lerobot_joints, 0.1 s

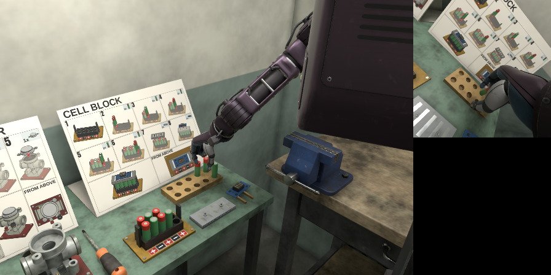R joints 30 65 -81 97 3 -43 98, 400 -333 915, -1 0 -100, 95 -30 -1, 21, tips 13 16 105, 13 62 105, 6 36 62, -8 34 55, -18 32 49. Torso joints 899. Camera 79 393 1415, 35 -81 -47, -92 -40 2
{"j1.pos": 30.1, "j2.pos": 64.6, "j3.pos": -81.1, "j4.pos": 97.0, "j5.pos": 3.0, "j6.pos": -42.8, "j7.pos": 97.8, "grip.pos": 25, "thumb_x.pos": 12.7, "thumb_y.pos": 16.2, "thumb_z.pos": 104.9, "index_x.pos": 12.8, "index_y.pos": 62.2, "index_z.pos": 105.4, "middle_x.pos": 5.6, "middle_y.pos": 36.4, "middle_z.pos": 62.1, "ring_x.pos": -7.9, "ring_y.pos": 33.8, "ring_z.pos": 55.2, "little_x.pos": -18.0, "little_y.pos": 32.4, "little_z.pos": 49.4, "t1.pos": 898.6}

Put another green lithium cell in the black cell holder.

{"j1.pos": 29.0, "j2.pos": 67.9, "j3.pos": -80.0, "j4.pos": 91.3, "j5.pos": 4.2, "j6.pos": -34.7, "j7.pos": 97.8, "grip.pos": 25, "thumb_x.pos": 12.8, "thumb_y.pos": 16.0, "thumb_z.pos": 105.0, "index_x.pos": 12.8, "index_y.pos": 62.3, "index_z.pos": 105.5, "middle_x.pos": 5.6, "middle_y.pos": 36.5, "middle_z.pos": 62.3, "ring_x.pos": -8.0, "ring_y.pos": 33.4, "ring_z.pos": 55.6, "little_x.pos": -17.6, "little_y.pos": 32.3, "little_z.pos": 49.1, "t1.pos": 898.6}
